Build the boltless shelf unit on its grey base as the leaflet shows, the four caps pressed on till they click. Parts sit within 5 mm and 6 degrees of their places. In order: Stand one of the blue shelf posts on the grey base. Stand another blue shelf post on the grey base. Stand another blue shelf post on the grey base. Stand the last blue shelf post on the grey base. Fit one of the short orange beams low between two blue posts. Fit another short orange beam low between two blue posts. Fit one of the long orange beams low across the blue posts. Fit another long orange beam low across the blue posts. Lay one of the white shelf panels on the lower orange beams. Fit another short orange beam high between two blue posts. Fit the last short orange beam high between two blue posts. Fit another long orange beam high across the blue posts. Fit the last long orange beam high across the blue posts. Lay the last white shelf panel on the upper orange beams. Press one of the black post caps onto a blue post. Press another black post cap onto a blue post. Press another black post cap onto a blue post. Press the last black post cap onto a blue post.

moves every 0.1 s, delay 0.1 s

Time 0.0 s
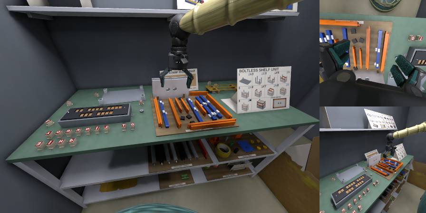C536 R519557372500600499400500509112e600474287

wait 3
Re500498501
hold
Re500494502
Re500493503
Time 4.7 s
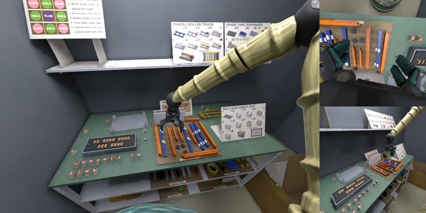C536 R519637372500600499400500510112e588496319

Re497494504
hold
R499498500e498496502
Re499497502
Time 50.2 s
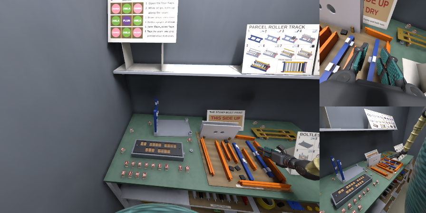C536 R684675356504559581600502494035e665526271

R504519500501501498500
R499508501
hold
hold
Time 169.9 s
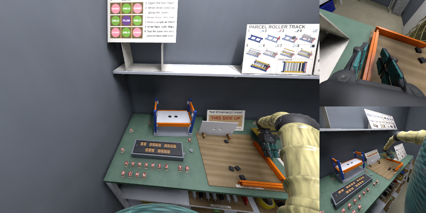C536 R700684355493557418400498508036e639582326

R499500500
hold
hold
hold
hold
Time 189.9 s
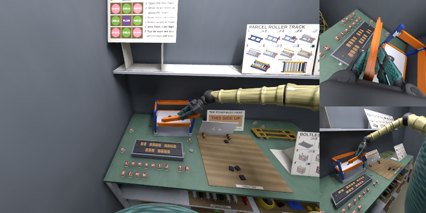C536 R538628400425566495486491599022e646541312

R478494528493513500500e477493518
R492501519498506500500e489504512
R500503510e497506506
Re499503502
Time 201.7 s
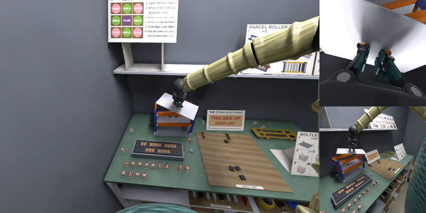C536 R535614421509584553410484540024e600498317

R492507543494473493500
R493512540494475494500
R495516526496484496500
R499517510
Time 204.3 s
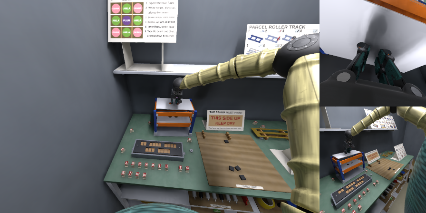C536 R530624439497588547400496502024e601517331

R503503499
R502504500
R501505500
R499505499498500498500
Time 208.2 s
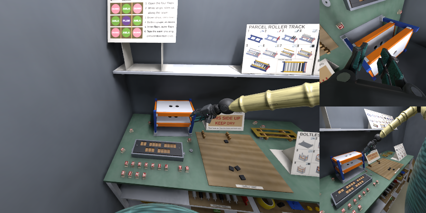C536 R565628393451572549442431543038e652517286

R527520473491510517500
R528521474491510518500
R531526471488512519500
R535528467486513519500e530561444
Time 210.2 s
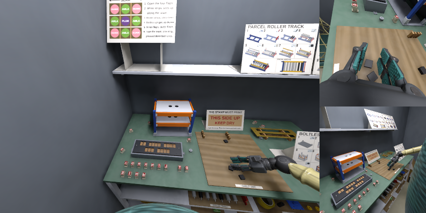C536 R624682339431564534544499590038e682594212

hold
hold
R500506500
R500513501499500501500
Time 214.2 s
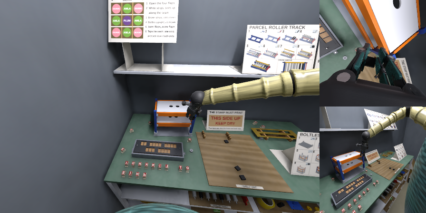C536 R555628402507589545572465559026e636522311

R451475541509512506500
R450479542509512508500
R451484543510512509500
R452490544511512511500
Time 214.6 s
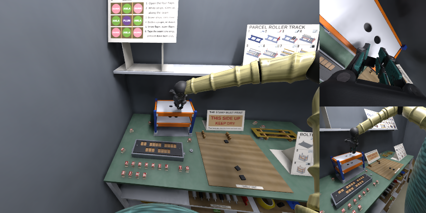C536 R534617420509584553585465541026e617519324

R450493545511512513500
R450497544512512515500
R449501544513512516500
R451506543513511516500
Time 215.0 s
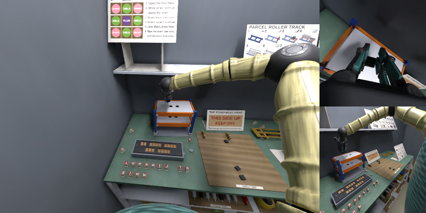C536 R512614439506577563596478519026e598524336

R454508542513510516500
R466513535510507512500
R480516527507504508500
R492512516
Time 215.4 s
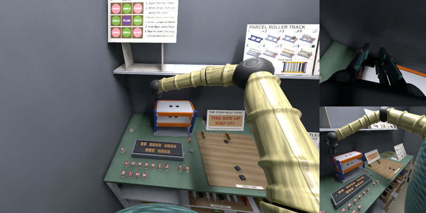C536 R493618456501568574600497501026e582535346

R499506506
R502501501
hold
hold
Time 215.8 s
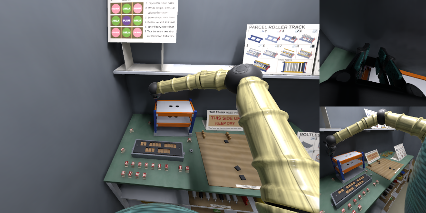C536 R491621461500565576600500500026e579540348

R500501501
hold
hold
hold
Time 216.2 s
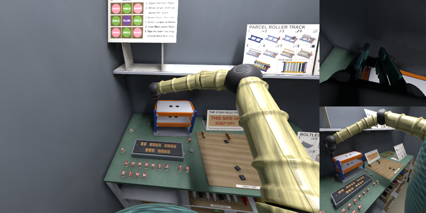C536 R491621461500565576600500500026e580540348

R500500500500500501500
R500501501
R500503501
R499504501500499500500
R499505500
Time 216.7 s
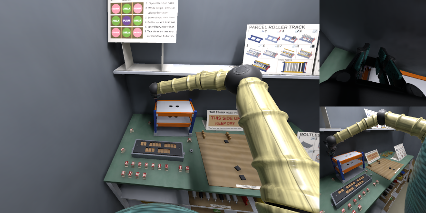C536 R491622462499565576600501500026e580541348

R500505499
R500505499
R500505500
R500506500
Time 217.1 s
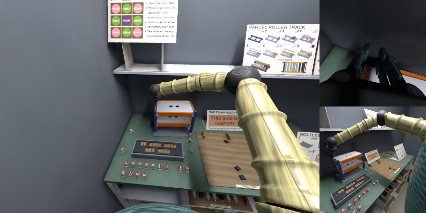C536 R491624462499565576600501501026e580542349

R500505500
R500505500
hold
hold
R500502500499500500515
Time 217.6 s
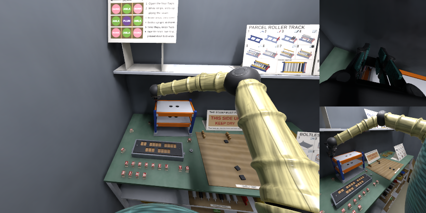C536 R491625462499564576600501501026e580543349

R500500500
R500499500
hold
hold
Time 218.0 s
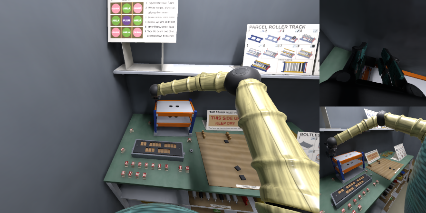C536 R491625461498565576600501501041e580542349

hold
hold
hold
R501491492
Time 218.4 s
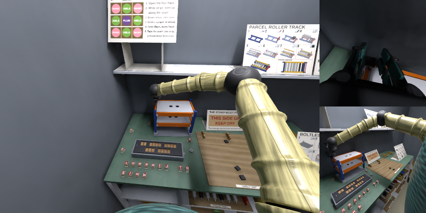C536 R491625462498565576600501501041e580542349

R505483484499500500500
R520482474496500499500
R538488466493500499497
R550493462491500500500
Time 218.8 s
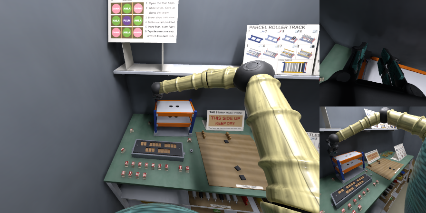C536 R497619453499568574600500501041e586537346

R556497460490499500500
R556499459489499499500
R556500458489499499497
R556501457489500499500
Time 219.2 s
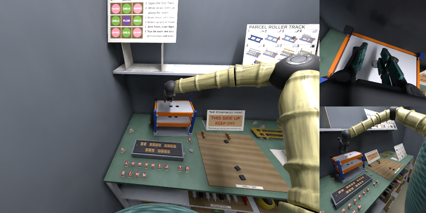C536 R520617436498577564600500503036e608529334

R557503457488500499500e551498466
R557504458488500499500
R557506459489499499500
R557509461489499499500
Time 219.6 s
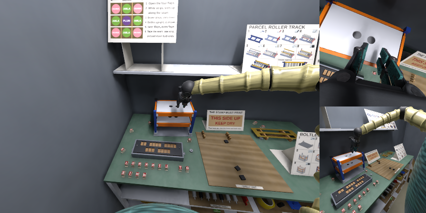C536 R544618418498586552600500504035e630528319

R557512463489500499500
R558517466489500499500
R560522468488499499500e539520464
R561526472489499499500
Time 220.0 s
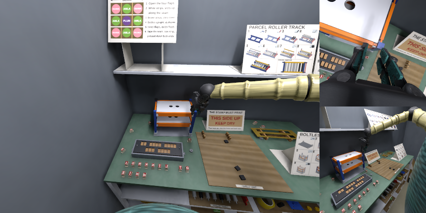C536 R568624403499592539600499505035e649531303

R560528476489500499500
R559531480490500499500
R558534484490499500500
R558537487490499499500
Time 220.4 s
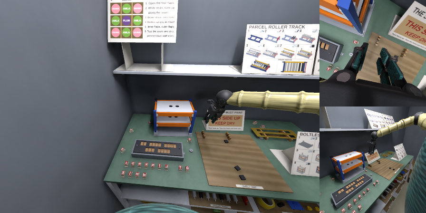C536 R594636393499597525600500506035e662540289

R557538491491500499500
R557541495492500499500e512524491
R555541498493499499500
R554543500493499499500
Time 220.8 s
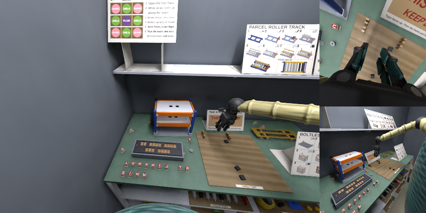C536 R618653390499599512600500508035e669550283

R552543502493499499500
R547543502493500499500
R540543501495500499500
R525540501497500499500
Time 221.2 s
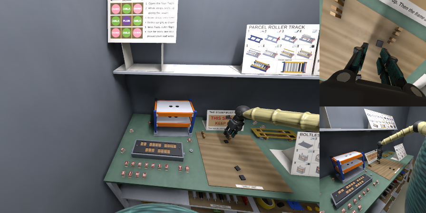C536 R640672390499600502600501508035e670559285

R511534500
R502522500
R498509500
R498501500
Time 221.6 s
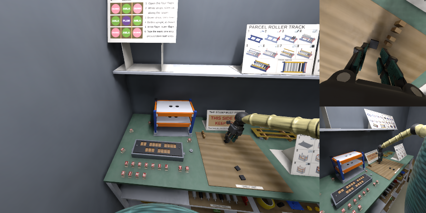C536 R645685390499600500600501508035e668565290

R499500500
hold
hold
hold
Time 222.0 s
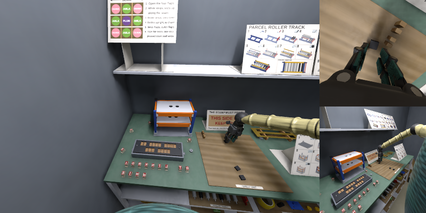C536 R645685391499600500600501508035e668565290

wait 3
R499499500
hold
hold
R499505499
R499512500
R499517500
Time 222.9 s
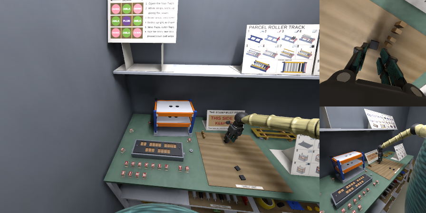C536 R645686391499600500600501508035e668566290

R499517500
R499516499
R499513499500499500500
R499507500
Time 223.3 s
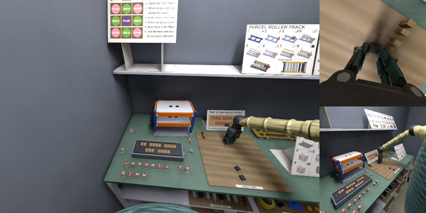C536 R645694390499600500600501508035e666569294

hold
hold
R500499499500500500478
R500500499
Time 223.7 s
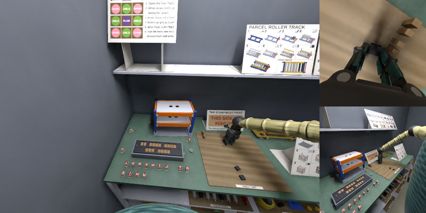C536 R645695391499600500600501509035e666569294

hold
R499501500
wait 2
R499489500
R497477500
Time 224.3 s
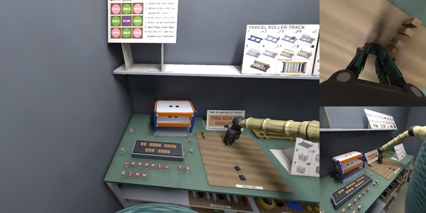C536 R645695391499600500600501509026e666570294

R490466501
R478463501500501500500
R460464504e496485503
R445469506500501500500
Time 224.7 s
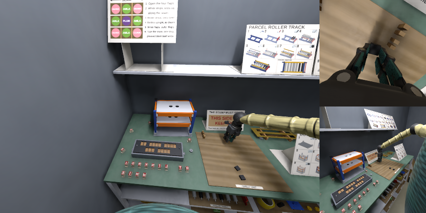C536 R640683391499600500600501509026e667564291

R438471507499501500500
R437470507499501500500
R437469505500502500500
R438468504
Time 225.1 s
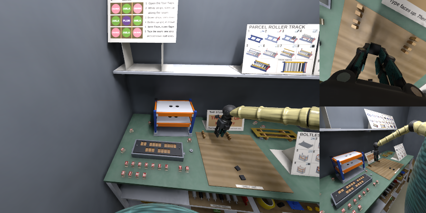C536 R613669394500600500600500507026e660553299

R439467504500501501500
R439465505499501501500
R440464504
R440464503500501500500
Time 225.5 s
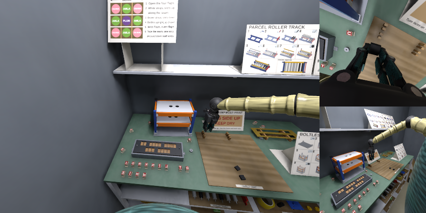C536 R590656395500600500600500505026e652546306

R441465504500502501500
R441465505e471482521
R440467506e468483522
R439469507500501500500e464482523
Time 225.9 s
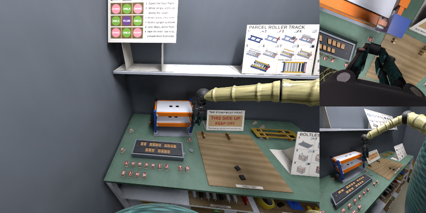C536 R565641397499600500600501503026e640537315

R439471508500502500500
R438472509
R437476511500501500500
R436479513
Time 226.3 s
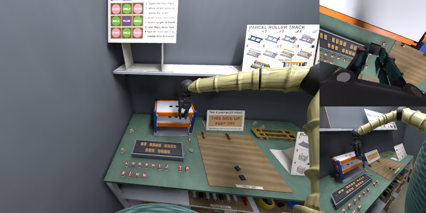C536 R539628400499600499600501501026e623529325

R435483514500501501500
R434485515500502501500
R434488516
R438493517501501500500
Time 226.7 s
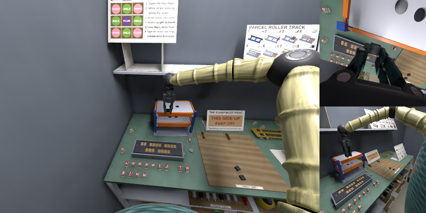C536 R511620406499600499600501499026e601526336

R454505513
R473516508
R490515504
R499508500
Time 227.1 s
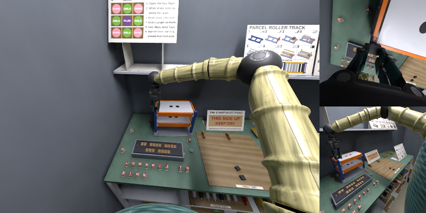C536 R491622412500600499600500498026e584529343

R501502499
hold
hold
hold
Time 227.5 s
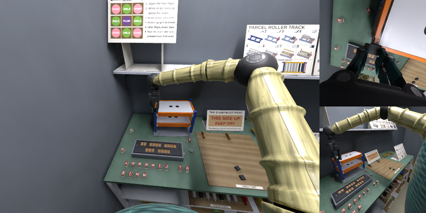C536 R490624412499600500600501498026e582530344

hold
R500500500
hold
hold
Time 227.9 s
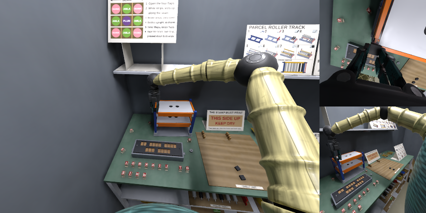C536 R490624412499600499600501498026e582530344

hold
R500501500
hold
R500500500
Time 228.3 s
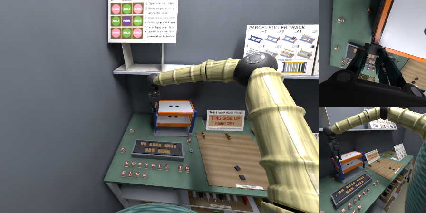C536 R490624412499600499600501498026e582530344

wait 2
R500500499
R500502499499501500500
R500503499
R500504500499500500500
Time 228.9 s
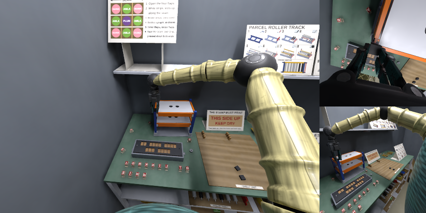C536 R490625412499600499600501498026e582530344

R499504500
R499505500
R500505500
R500506500
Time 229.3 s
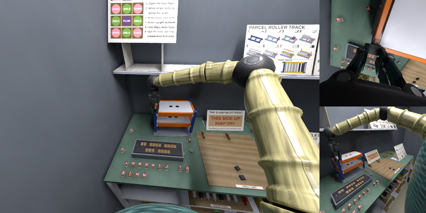C536 R490627412499600498600501498026e582531345

R500506499
R500506499
hold
hold
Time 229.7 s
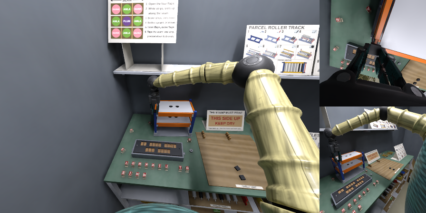C536 R490628412499600499600501498026e582532345

hold
R500503500499500500515
R500500500
R500499500
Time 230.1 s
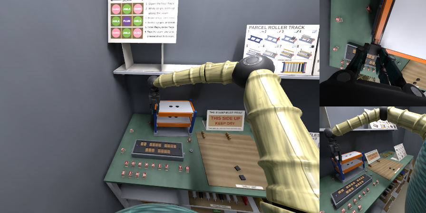C536 R490628412499600498600501498036e582532345

hold
hold
hold
hold
